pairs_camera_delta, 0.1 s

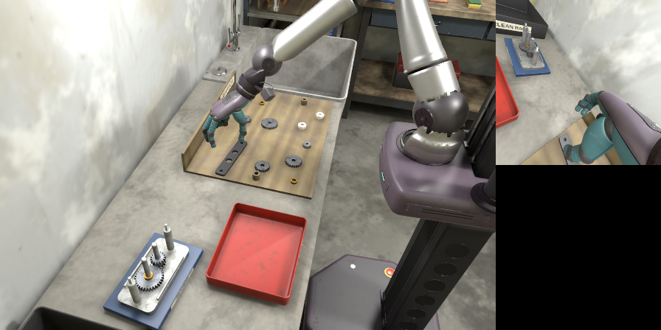R -57 -70 1061, 0 78 62, -97 16 -20, 64, tips 15 8 124, 23 86 125, 6 86 125, -10 40 66, -21 39 59. Base. Camera 1697, 1 -73 -68

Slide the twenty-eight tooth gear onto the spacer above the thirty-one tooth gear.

position x=+28 y=-30 z=+51 rotation rx=+1.0 ry=+0.1 rz=+0.6 grip=+1 thumb thumb_x=+0 thumb_y=+0 thumb_z=+0 index index_x=+0 index_y=+0 index_z=+0 middle middle_x=+0 middle_y=+0 middle_z=+0 ring ring_x=+0 ring_y=+0 ring_z=+0 little little_x=+0 little_y=+0 little_z=+0 | base forward=+0 left=+0 turn_left=+0.0
